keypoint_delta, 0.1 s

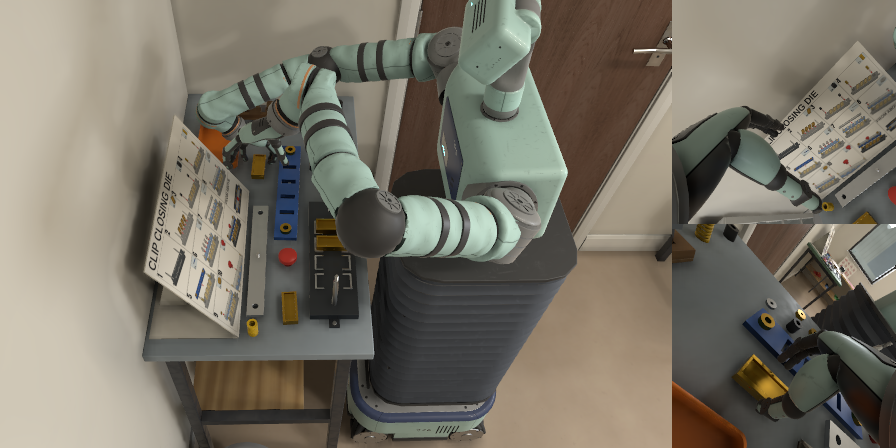R -147 1156 1111, 0 100 0, 100 0 0, 50, tips 13 8 104, 20 71 105, 5 71 105. L -103 803 766, 0 100 0, 100 0 4, 81, tips 13 10 103, 18 -89 104, 3 -90 105. Base. Camera 1195, 4 79 61, 100 -5 0

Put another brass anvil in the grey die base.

R501518500495500500504500500t500500500i500500500m500500500 L500500500 B500500500
